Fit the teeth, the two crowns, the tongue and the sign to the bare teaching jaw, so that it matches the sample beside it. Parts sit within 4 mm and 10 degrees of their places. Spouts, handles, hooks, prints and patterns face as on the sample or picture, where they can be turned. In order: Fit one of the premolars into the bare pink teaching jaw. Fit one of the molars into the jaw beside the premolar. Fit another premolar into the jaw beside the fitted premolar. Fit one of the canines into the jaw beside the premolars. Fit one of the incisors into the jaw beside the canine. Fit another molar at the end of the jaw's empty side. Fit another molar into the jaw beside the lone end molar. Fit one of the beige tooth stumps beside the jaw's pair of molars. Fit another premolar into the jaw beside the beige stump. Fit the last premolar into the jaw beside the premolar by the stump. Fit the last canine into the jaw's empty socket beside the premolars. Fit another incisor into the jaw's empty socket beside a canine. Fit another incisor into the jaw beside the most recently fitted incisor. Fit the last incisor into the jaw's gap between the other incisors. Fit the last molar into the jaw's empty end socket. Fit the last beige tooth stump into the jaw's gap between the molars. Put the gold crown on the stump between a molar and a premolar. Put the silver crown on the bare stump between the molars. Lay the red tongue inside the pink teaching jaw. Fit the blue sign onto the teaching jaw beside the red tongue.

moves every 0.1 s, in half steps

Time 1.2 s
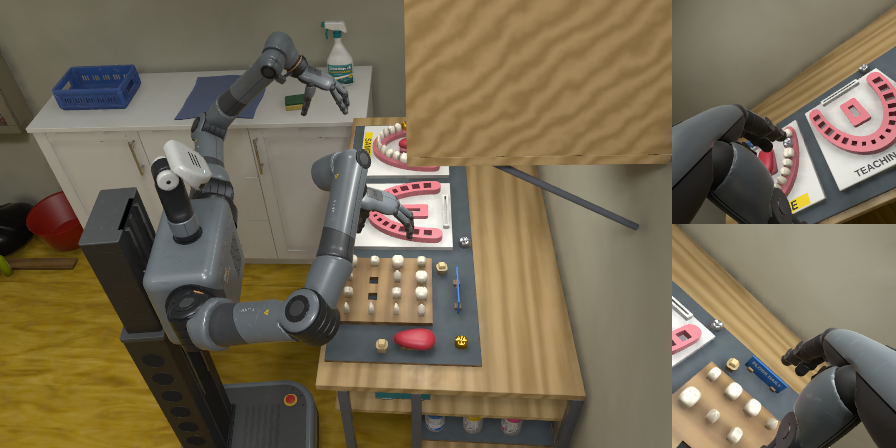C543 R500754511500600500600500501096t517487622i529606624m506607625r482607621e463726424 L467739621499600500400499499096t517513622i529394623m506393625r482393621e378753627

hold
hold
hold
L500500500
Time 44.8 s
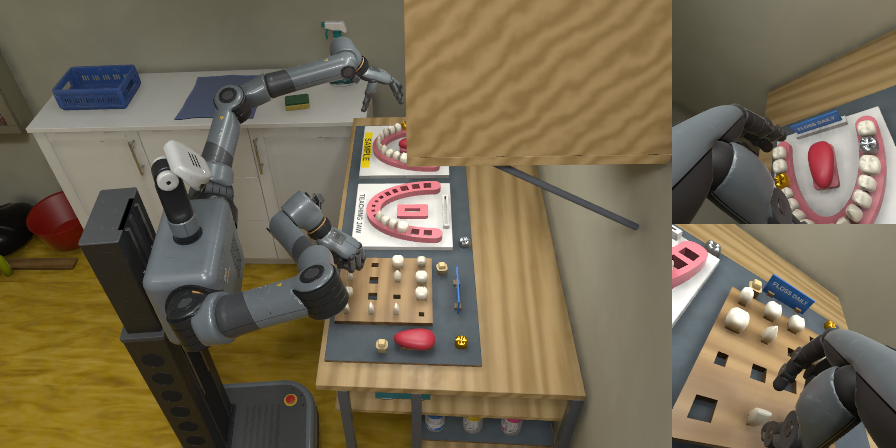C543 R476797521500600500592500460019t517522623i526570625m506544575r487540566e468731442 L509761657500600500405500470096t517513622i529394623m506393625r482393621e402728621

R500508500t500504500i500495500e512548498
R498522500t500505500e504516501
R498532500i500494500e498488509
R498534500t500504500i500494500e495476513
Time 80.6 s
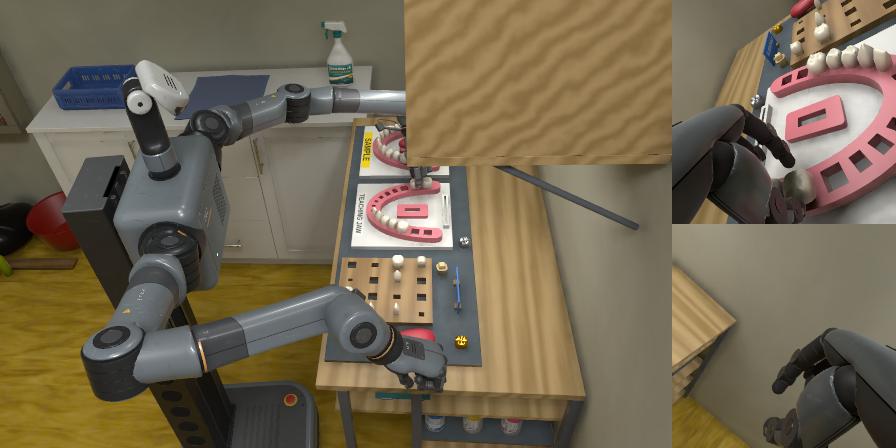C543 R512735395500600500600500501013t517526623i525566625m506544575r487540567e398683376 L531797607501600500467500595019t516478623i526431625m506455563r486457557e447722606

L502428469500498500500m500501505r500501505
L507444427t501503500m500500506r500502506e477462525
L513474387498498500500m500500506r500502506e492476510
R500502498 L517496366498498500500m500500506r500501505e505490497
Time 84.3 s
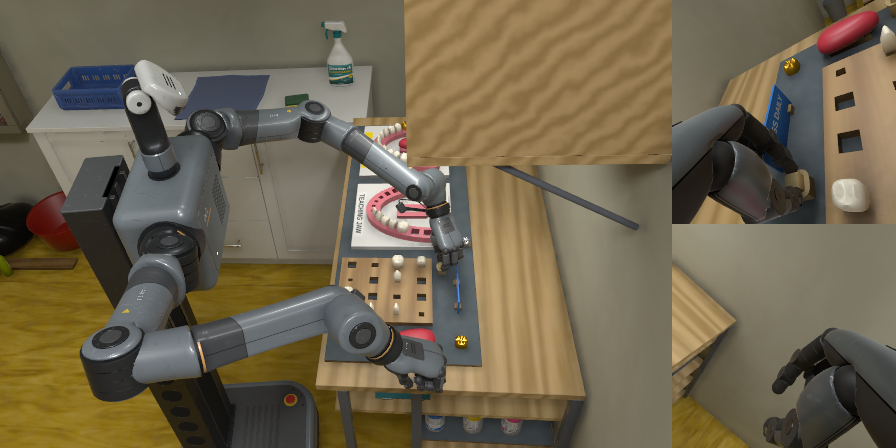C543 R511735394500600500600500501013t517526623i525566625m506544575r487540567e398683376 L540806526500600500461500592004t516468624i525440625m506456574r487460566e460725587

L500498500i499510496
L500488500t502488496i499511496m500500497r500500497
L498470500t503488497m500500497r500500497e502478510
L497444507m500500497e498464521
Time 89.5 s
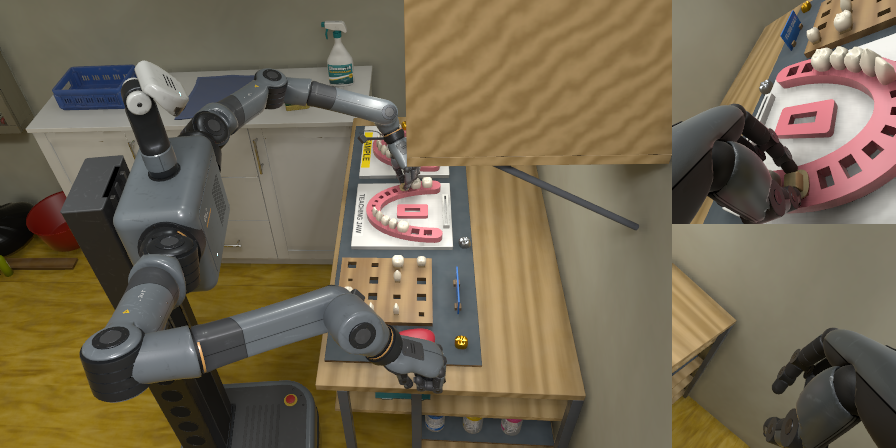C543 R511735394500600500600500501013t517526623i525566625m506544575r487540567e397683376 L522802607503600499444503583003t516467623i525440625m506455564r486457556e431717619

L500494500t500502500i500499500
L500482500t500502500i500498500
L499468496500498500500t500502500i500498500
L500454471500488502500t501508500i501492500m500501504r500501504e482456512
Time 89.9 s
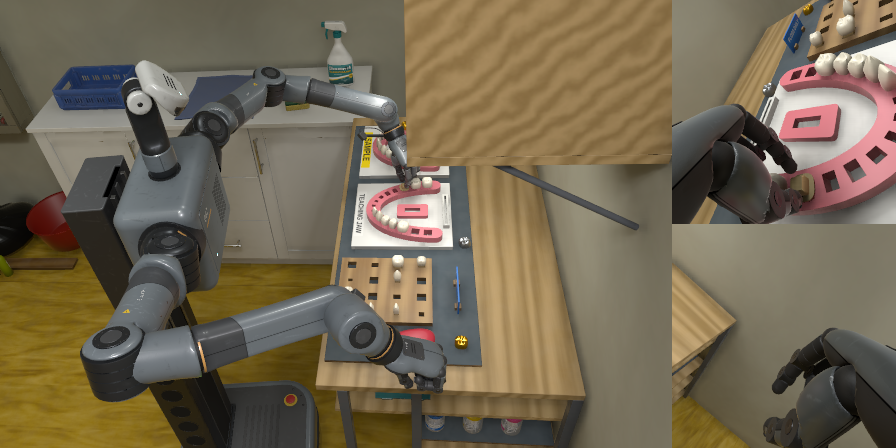C543 R511735395500600500600500501013t517526623i525566625m506544575r487540567e397683376 L522800607503600499444503583007t516470624i525438625m506455564r486457556e430715619

L502446442500476502500t501513500i501487500m500500506r500502506
L505462425500468500500m500500506r500502508
L503484420500466500500m500500506e495464503
L503496416498464500500m500501505r500500504e504466497
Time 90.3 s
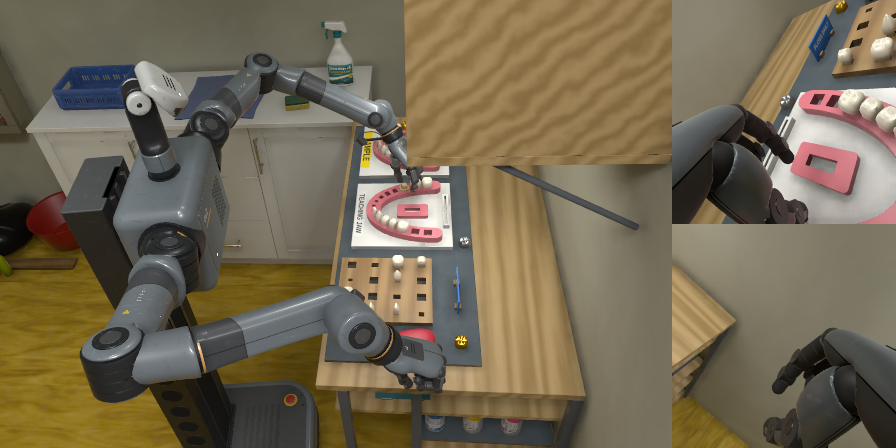C543 R511735394500600500600500501013t517526623i525566625m506544575r487540567e398683376 L523791592502600500427501568025t517482624i526425625m506455571r487460564e427705621

L505498417498466500500m500501504
L504500422498468500500
L504498422498468500500r500500501e508528498
L501500420498468500500e506554501
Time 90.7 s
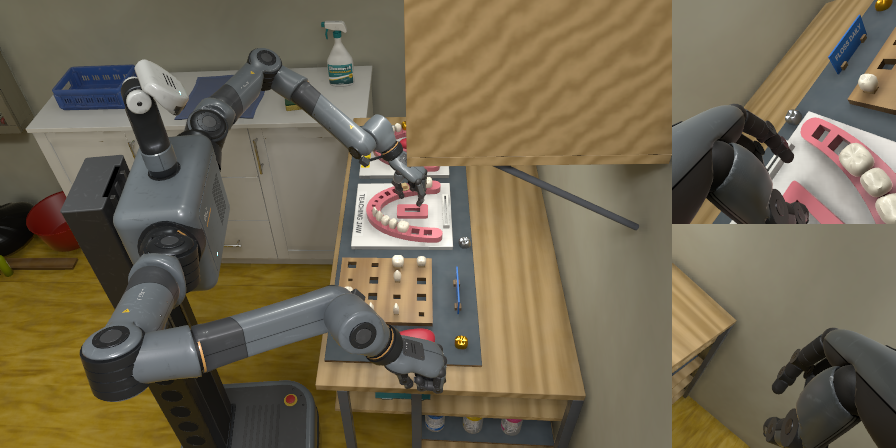C543 R511735394500600500600500501013t517526623i525566625m506544575r487540567e398683376 L524790574501600500412501548026t516483624i526425625m506456574r487459566e429704620

L504502403500458500500e516574490
L509500378500446500500
L513498368498440500500
L512500371498444500500
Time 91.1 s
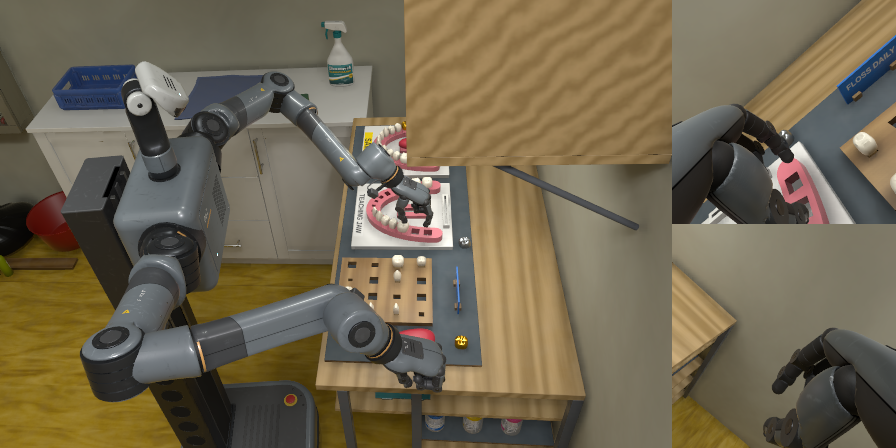C543 R511735395500600500600500501013t517526623i525566625m506544575r487540567e397684376 L525790549500600500401500513026t516483624i526425625m506456574r487460567e437721614

L506514394500454500500
L504526423500466498500
L501530457500480498500
L499528486500492500500
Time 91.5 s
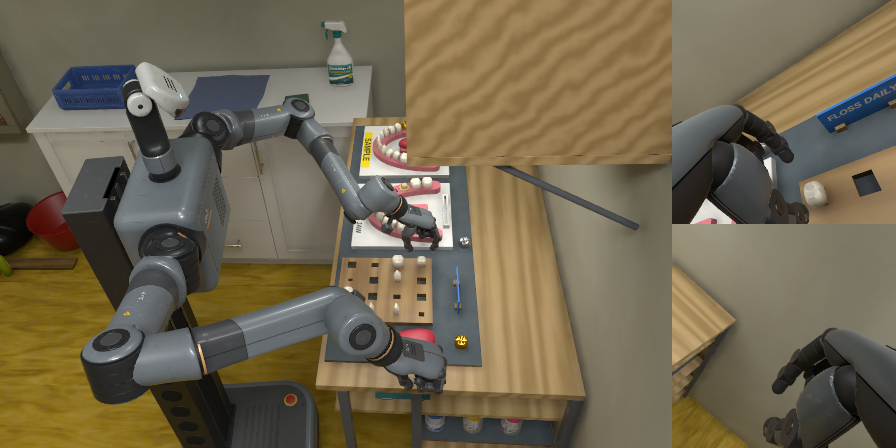C543 R511735394500600500600500501013t517526623i525566625m506544575r487540567e397684376 L526795531501600500401501486026t517483624i526425625m506456574r487460567e448732601

L500518498
hold
hold
hold
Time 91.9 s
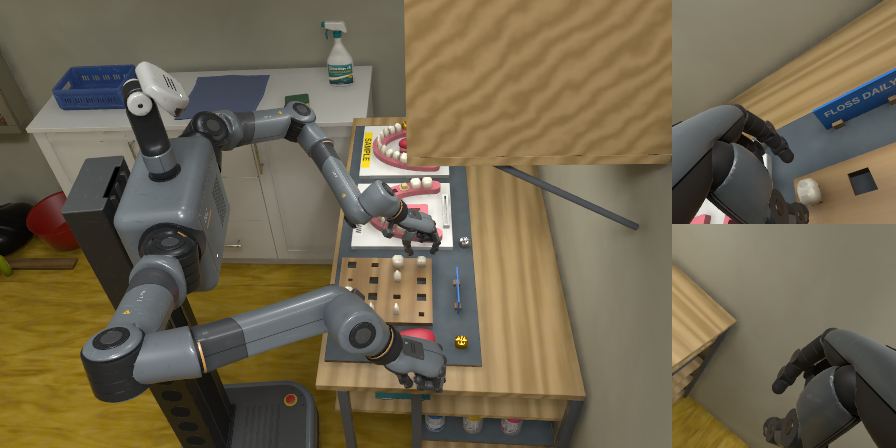C543 R511735395500600500600500501013t517526623i525566625m506544575r487540567e397684376 L526797531500600500401500485026t517483624i526425625m506456574r487460567e448734600

L500516500t500495500i499505500e499500496
L500534502i499506500e499506494
L500538502t500495500i499506500
L498532502t500496500i499506500
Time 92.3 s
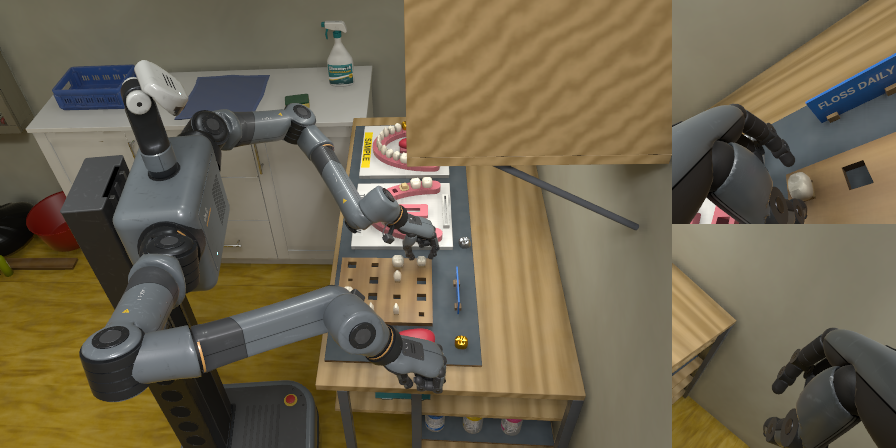C543 R511735394500600500600500501013t517526623i525566625m506544575r487540567e398683376 L526802531500600500401500485020t517479624i526429625m506456574r487460567e448735599

L500520502t500496500i499506500
L500510500t500496500i499507500
Lt500496500i499507500
Lt500496500i499507500
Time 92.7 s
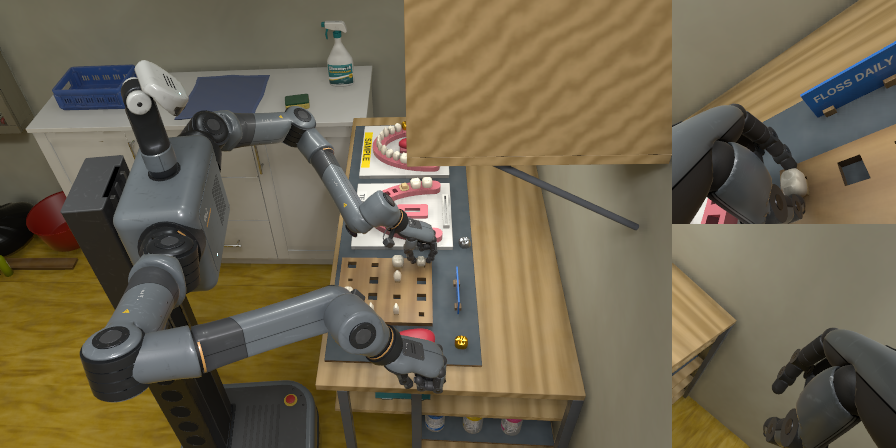C543 R511735394500600500600500501013t517526623i525566625m506544575r487540567e398683376 L526806531500600500401500485012t517475624i525437626m506456574r487460567e447736599

Lt501499500i500504499
Lt501495499i500507497m500500499r500500499
L498488500t501491498i499511496m500500497r500500497
L498470502t501489497i499511496
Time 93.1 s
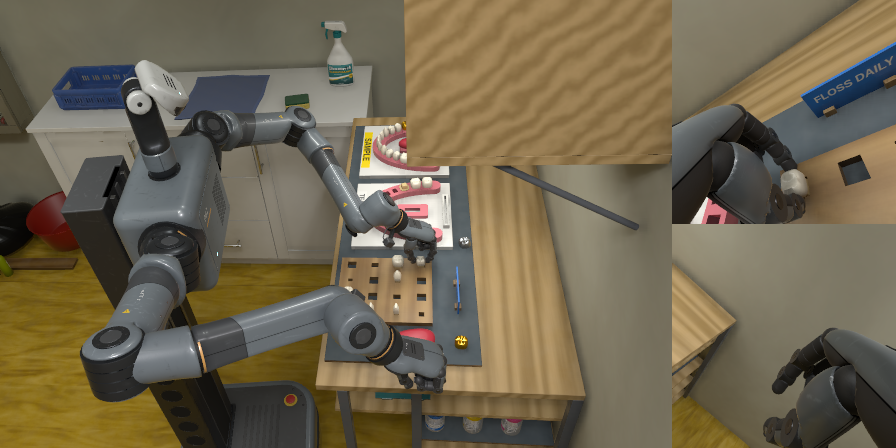C543 R511735394500600500600500501013t517526623i525566625m506544575r487540567e397683376 L526805531500600500401500485011t517475624i525438625m506456573r487459566e447736599

L498442509500504500500t501488497i499512496m500500497r500500497
L496422521500510500500m500500497r500500497
L491424555500524500500m500500497r500500497e468432560
L485438593500540500500m500500497r500500497e437418581
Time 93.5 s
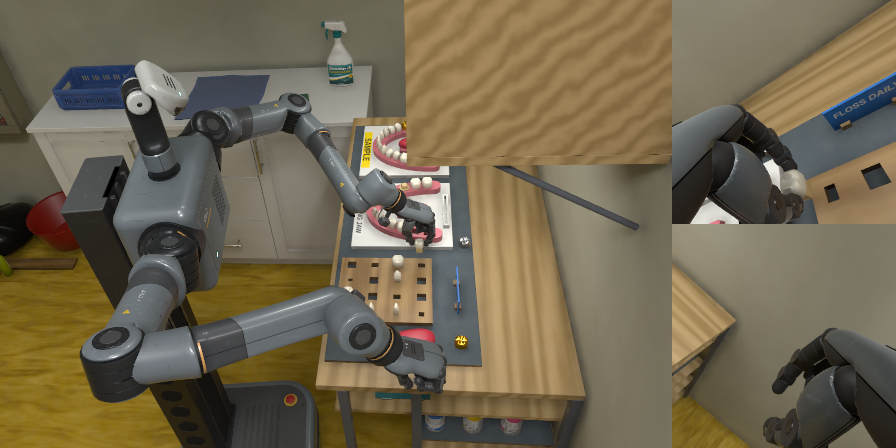C543 R511735394500600500600500501013t517526623i525566625m506544575r487540567e397683376 L525791537501600500400501495010t515474623i525439625m506456569r487459562e444727607

L480466617500550500500e418424579
L477488625500554502500m500500497r500499497e421424562
L481498621500552502500
L485500612500548500500
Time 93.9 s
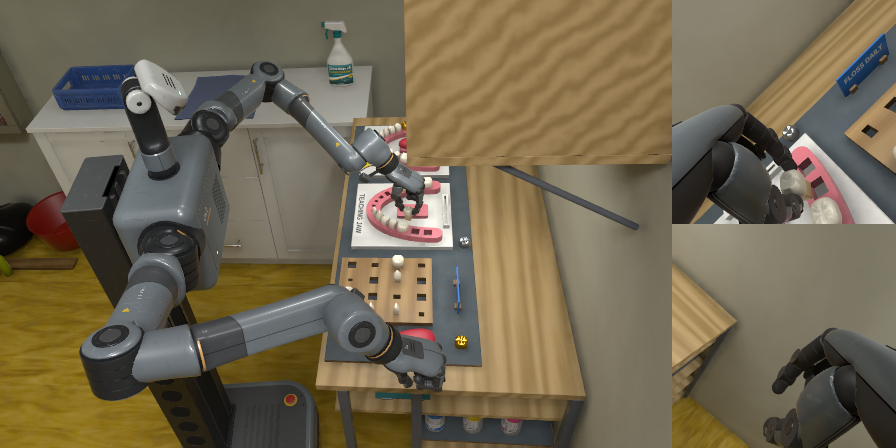C543 R511735395500600500600500501013t517526623i525566625m506544575r487540567e398683376 L521786560500600500404500528010t515474623i525439625m506456567r487459559e427710621

L487500601500544500500t503489497m500499498r500499498e466440513
L489500592500540500500
R500500498 L488500586502538500500
L485504591502540502500e485510505
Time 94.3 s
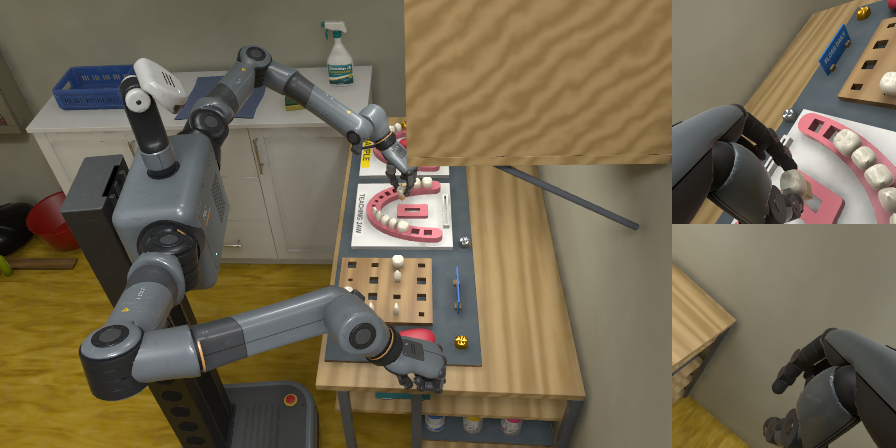C543 R511735394500600500600500501013t517526623i525566625m506544575r487540567e398682376 L518786584501600500420501560010t516474623i525439625m506455564r486458556e422701623

L484506599500544502500e489528504
R501498504 L484518587498540502500
L487534564498530500500
R500502500 L491542537500518500500
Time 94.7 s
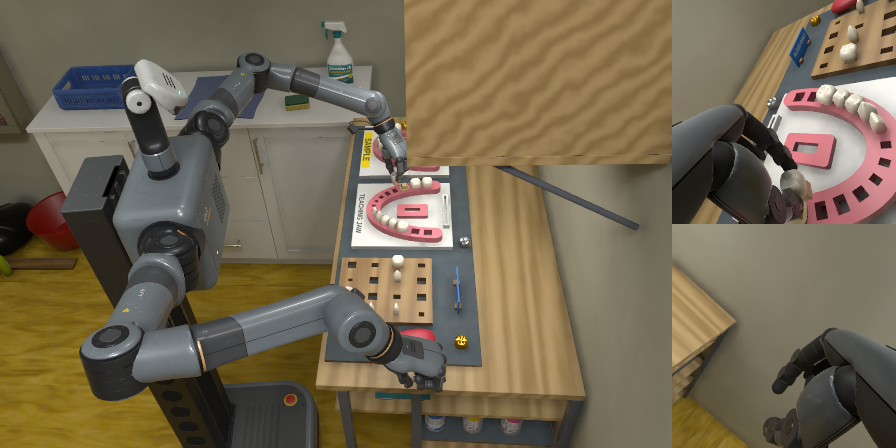C543 R511735395500600500600500501013t517526623i525566625m506544575r487540567e398683376 L515790603501600499440501580010t516474623i525439625m506455564r486458556e421707623

L497534515502508502500
L498520502
hold
hold
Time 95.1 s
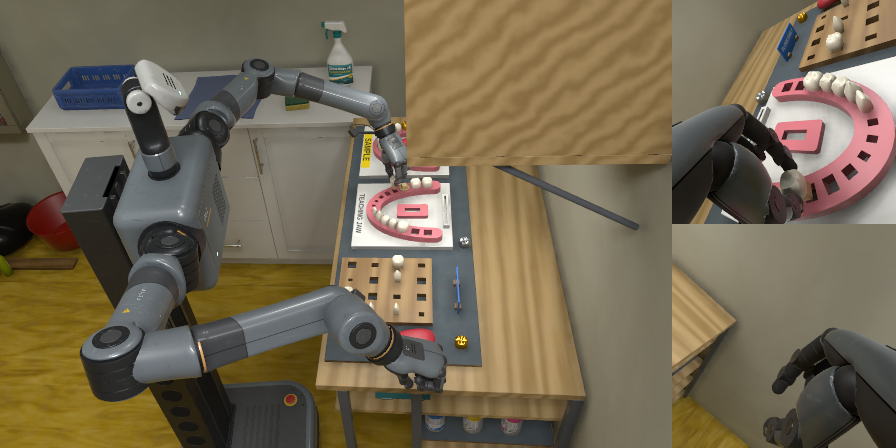C543 R511735394500600500600500501013t517526623i525566625m506544575r487540567e398683376 L515795605500600500443500582010t516474623i525439625m506455564r486458556e423710623

hold
hold
L502504500500494500500t504489498m500500499r500499500
L504508497500490500500
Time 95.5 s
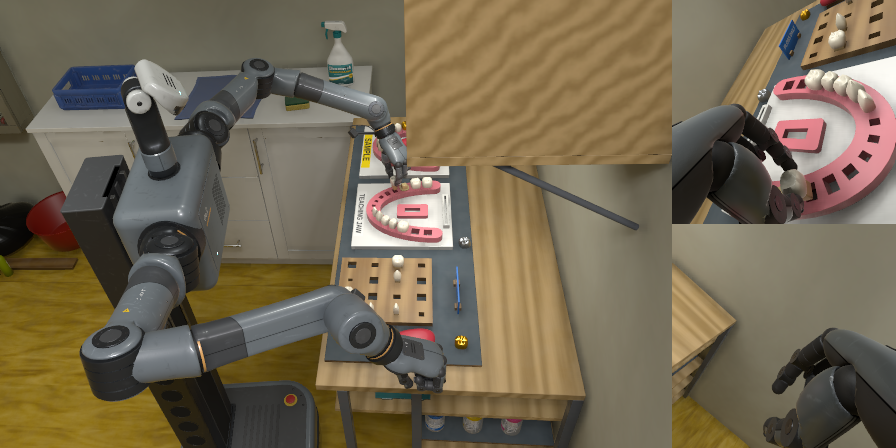C543 R511735395500600500600500501013t517526623i525566625m506544575r487540567e398683376 L515796605500600500440500580010t516474623i525439625m506455564r486457556e423710623

L502510498500492502500
L500510498
L500510500
L500510500
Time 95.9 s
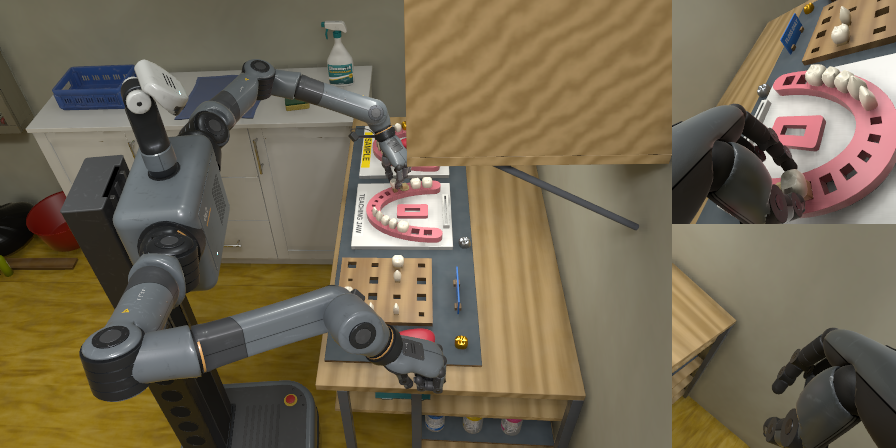C543 R511735394500600500600500501013t517526623i525566625m506544575r487540567e398683376 L515798604499600500438499579011t517474623i525439625m506455563r486457556e423711623

hold
hold
hold
L500512500t502484497i499515495
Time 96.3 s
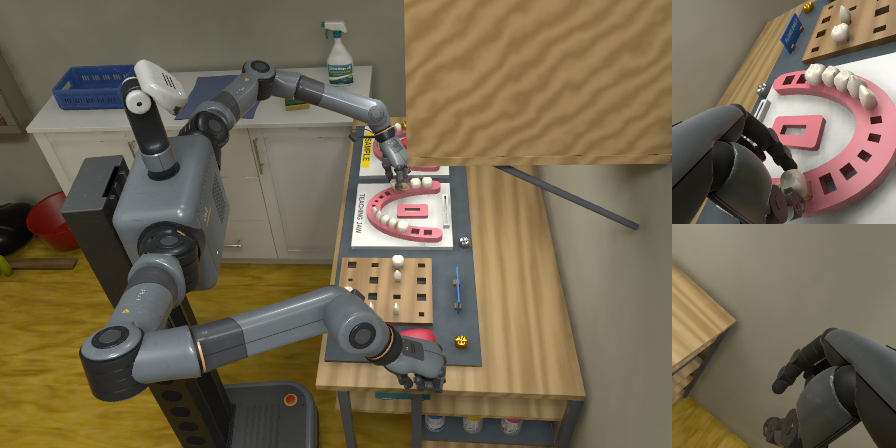C543 R511735394500600500600500501013t517526623i525566625m506544575r487540567e398683376 L515798604499600500438499579011t517474623i525439625m506455563r486457556e423711622

L500522500t502484496i498516494
L500526500500498500500
L498528500
L498526500
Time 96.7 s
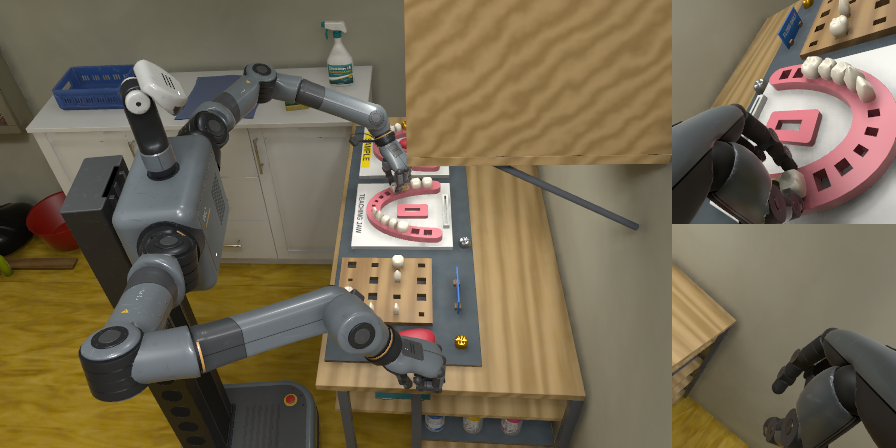C543 R511735394500600500600500501013t517526623i525566625m506544575r487540567e398683376 L515802604499600500438499578010t515474623i525439625m506455563r486457556e424714622

L500522502
hold
hold
R505500503 L500510500
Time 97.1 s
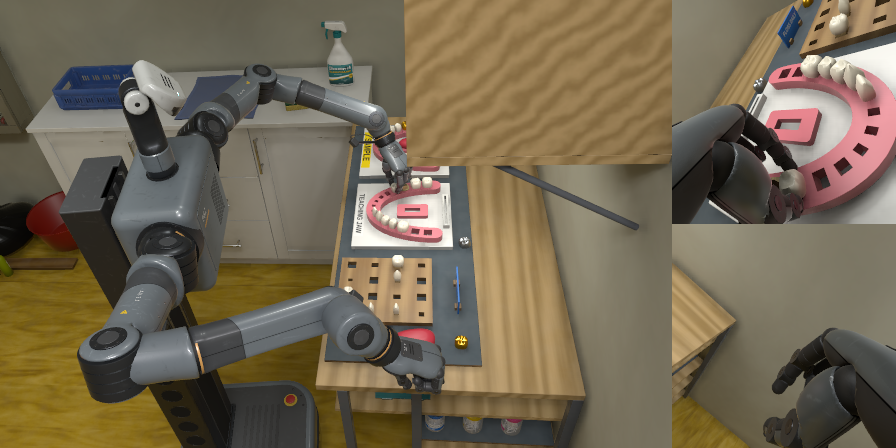C543 R511735394500600500600500501013t517526623i525566625m506544575r487540567e398683376 L515802604500600500438499578010t515474623i525439625m506455563r486457556e425714622

L498502502
L498502502
Lt505484496
hold
hold
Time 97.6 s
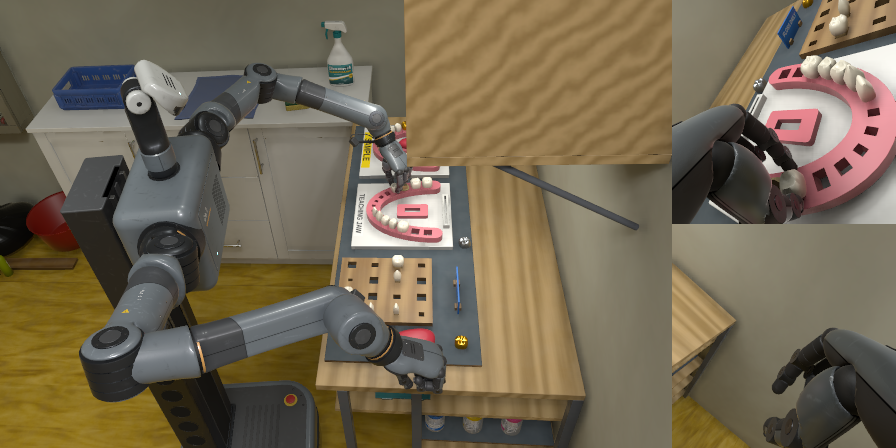C543 R511735394500600500600500501013t517526623i525566625m506544575r487540567e397683376 L515802604499600500438499578010t516474623i525439625m506455563r486457556e424714622

R500500502 L500502500t503488497i499512496
L500500500t501496499i500504499
Lt500501500i500499500
L500496500t500501500i500499500
L500484500t500502500i500498500
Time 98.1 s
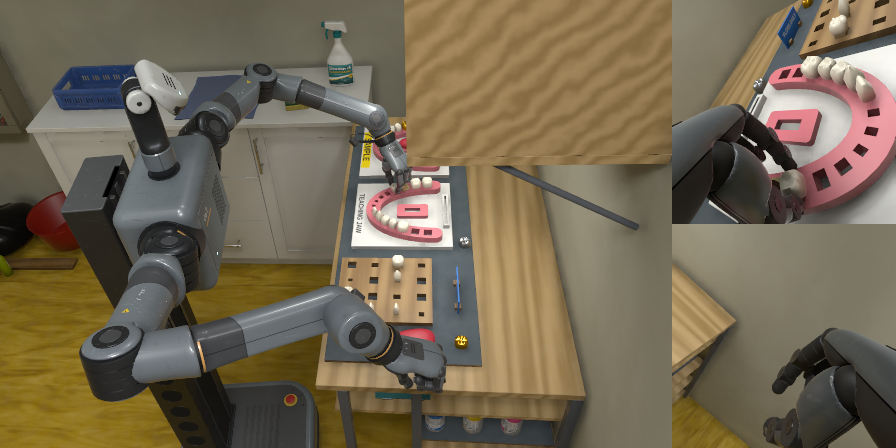C543 R511735394500600500600500501013t517526623i525566625m506544575r487540567e397683376 L515802604499600500438499578012t515475623i525438625m506455563r486457556e424714622

L498468498500498500500t500502500i500498500
L490448480500492500500t501505500i501493500m500500502r500501502e482458510
L480440453500486500500t501509500i501488500m500500506r500501505e471440510
L471458429500478500500t501507500r500501505e463448510
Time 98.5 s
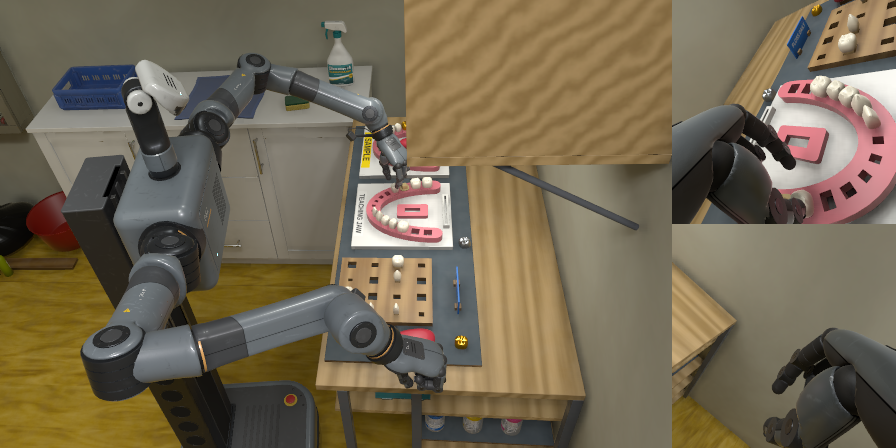C543 R511735395500600500600500501013t517526623i525566625m506544575r487540567e398683376 L513792600499600500433499575020t516480623i526431625m506456566r487458558e420705624

L463482410500472500500t501503500m500500506r500501505
R500500498 L462494406498472500500m500500505r500501505
L465498409498474498500m500501505r500501504
R500500502 L466502415498474498500r500501503
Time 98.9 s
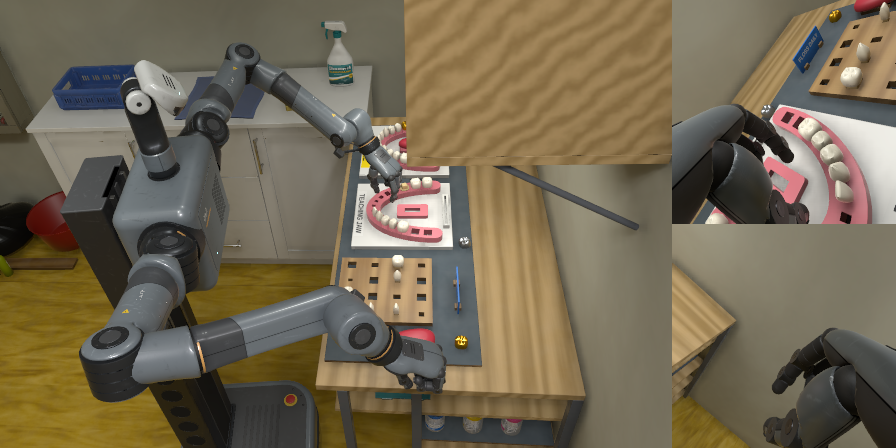C543 R511735394500600500600500501013t517526623i525566625m506544575r487540567e397683376 L505789580499600501420499559027t517483623i526425625m506456573r487459565e414699625

R500500502 L463504410498474500500e487526507
L458502398498470500500m500500501e493550506
Re502502500 L454502387500464500500r500500501e504570501
L452500379500460498500
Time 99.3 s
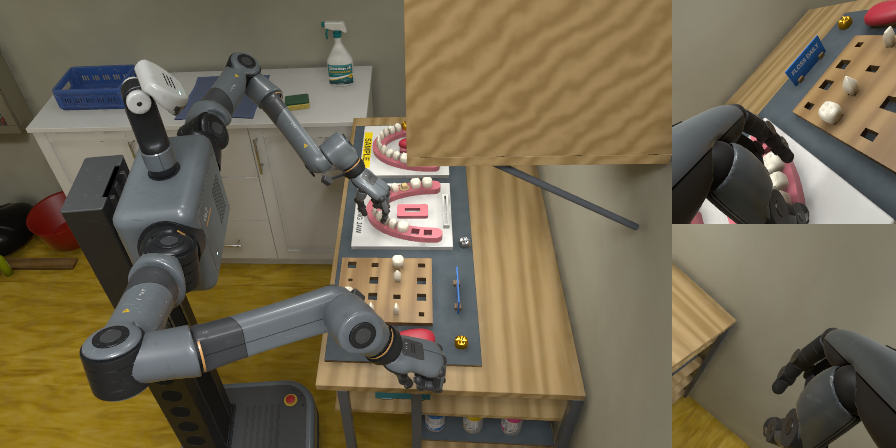C543 R511735395500600500600500501013t517526623i525566625m506544575r487540567e398683376 L495790558498600500408498539026t517483623i526425625m506456575r487460566e413709626

L453500373500460498500
L452502371500460498500
L451502373500460498500e571628432
L450502380500460500500e575620409
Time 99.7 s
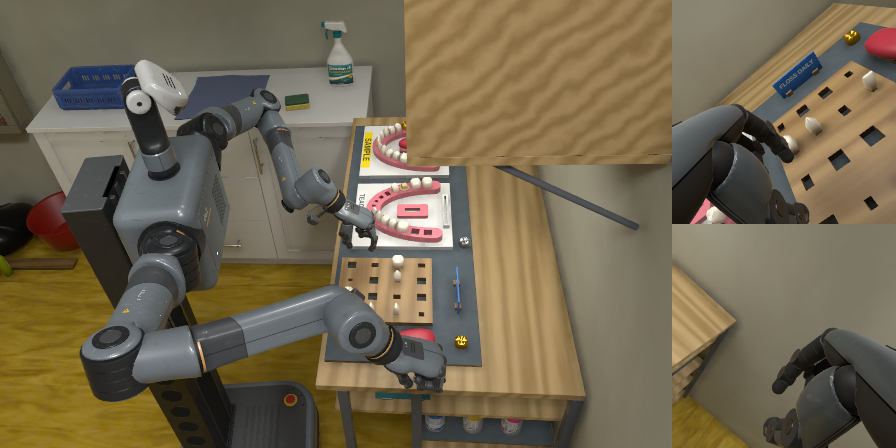C543 R511735395500600500600500501013t517526623i525566625m506544575r487540567e398683376 L485790530500600499400500510026t517483623i526425625m506456575r487460567e424735617

L454504387502464500500e569608391
L463518410502472500500e548584400
L472530434500480500500e527558425
L485532466500490500500
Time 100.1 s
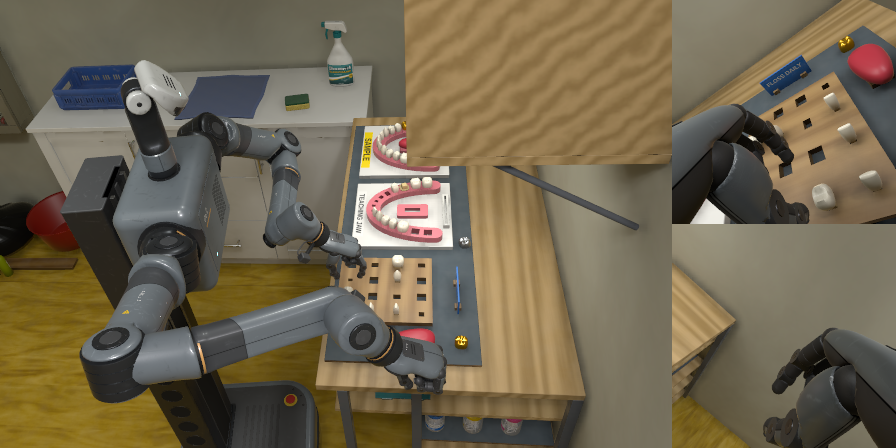C543 R511735394500600500600500501013t517526623i525566625m506544575r487540567e397683376 L476794510501600500401501487026t517483623i526425625m506456575r487460567e435754596

L496526491
L500516500
hold
hold
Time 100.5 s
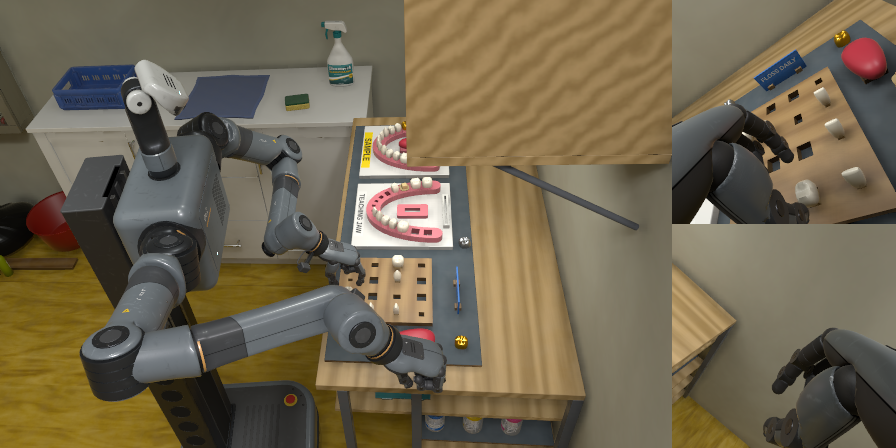C543 R511735395500600500600500501013t517526623i525566625m506544575r487540567e397683376 L476797508501600500401501486026t517483623i526425625m506456575r487460567e435756594

L500500500
L498502502t500497500i500504499
L499516504t500495500i500506499
L499530504500498500500i500505500
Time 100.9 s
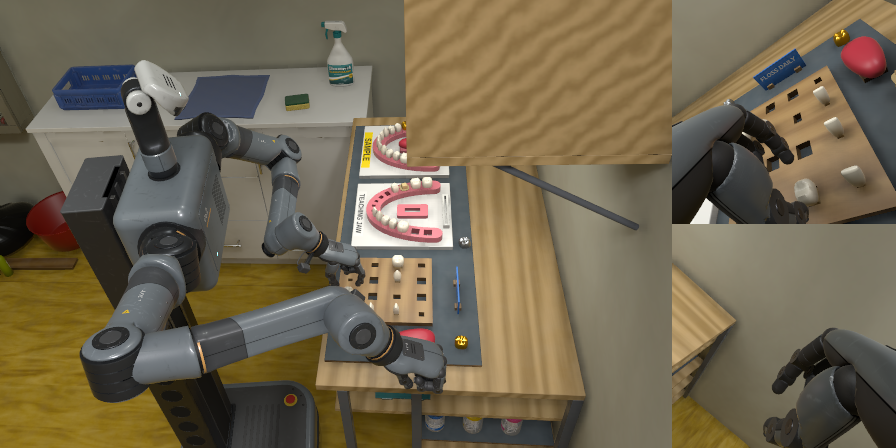C543 R511735394500600500600500501013t517526623i525566625m506544575r487540567e398683376 L476798508501600500401501486024t517482623i526427625m506456575r487460567e434756595

L498534502t500496500i500503500
L498532500t500497500i500503500
L500522500t500497500i500504500
L500510500t500497500i500504500
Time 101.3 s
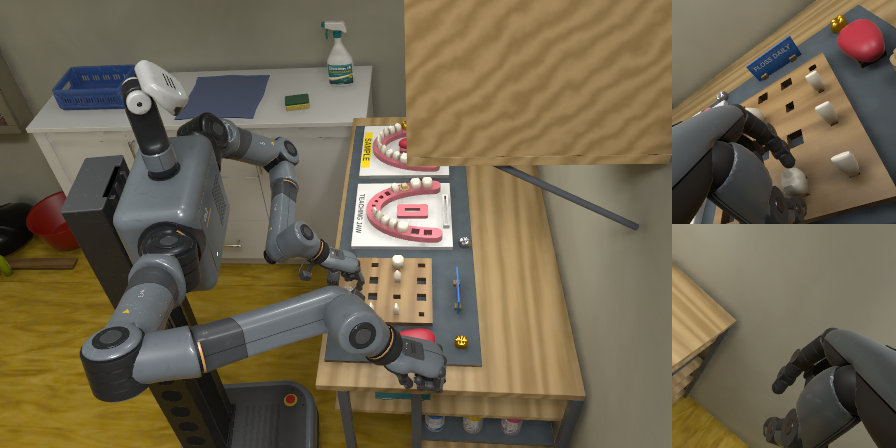C543 R511735394500600500600500501013t517526623i525566625m506544575r487540567e398683376 L475805509501600500401501485016t517477623i525432625m506456575r487460567e433758594

Lt500496500i500504500
Lt500496500i500504500
Lt500496500i500504500
L500498500t500501500i500501500
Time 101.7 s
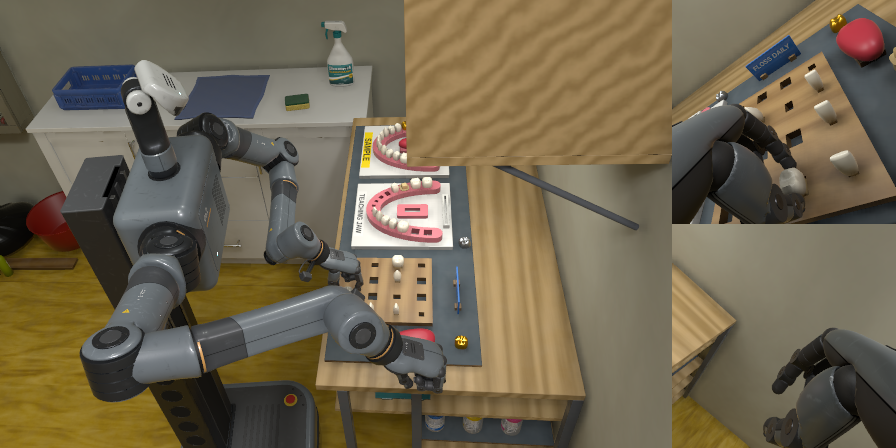C543 R511735394500600500600500501013t517526623i525566625m506544575r487540567e397683376 L475806509501600500401501485011t517474623i525435625m506456575r487460567e432758594

L500486500t500497499i500504499m500500499r500500499
L500470502t501492498i500507497m500500497r500500497e509490504
L502444508500502500500t501489498i499509497e514480509
L506424519500506502500m500500497r500500497e511470522
